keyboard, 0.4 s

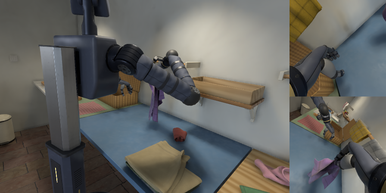R 81 190 1094, -9 98 16, -50 -18 85, 0, tips 11 38 125, 17 50 125, 4 51 126, -13 47 122, -27 49 110. L -133 356 1312, 14 99 9, -84 17 -52, 49, tips 15 -15 124, 21 -79 125, 4 -79 125, -12 -80 121, -28 -82 109. Base. Camera 556, 1 27 96, 100 -5 0

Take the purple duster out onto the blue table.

R> a1 f11 w4 q1
